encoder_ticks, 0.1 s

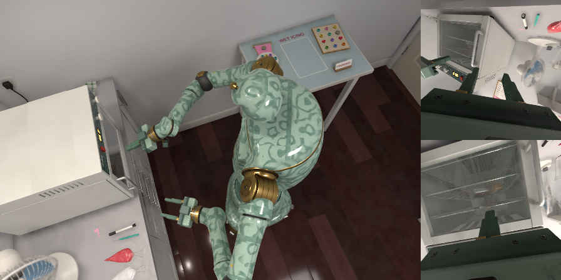R joints 62 13 -73 93 20 -63 79, 596 66 289, 85 42 -33, -44 90 0, 0. L joints 34 80 -85 139 106 75 -88, 394 292 244, 99 -10 -13, 10 100 0, 52. Torso joints 454. Base. Camera 89 502 1428, 13 -41 -91, -99 -14 -8
2756,2199,1219,3104,2275,1329,2944,0,2438,2962,1084,3635,3254,2897,1051,52,454,0,0,2048

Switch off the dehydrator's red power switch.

2730,2191,1230,3109,2133,1374,2988,0,2438,2961,1084,3634,3254,2897,1051,52,454,0,0,2048
